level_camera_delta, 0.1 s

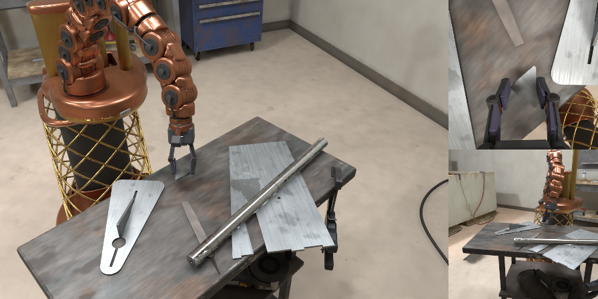R -121 752 896, 0 96 -28, -100 1 0, 42. Camera 1612, 0 60 80, 100 0 0

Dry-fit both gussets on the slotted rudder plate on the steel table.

R448502490500498501489
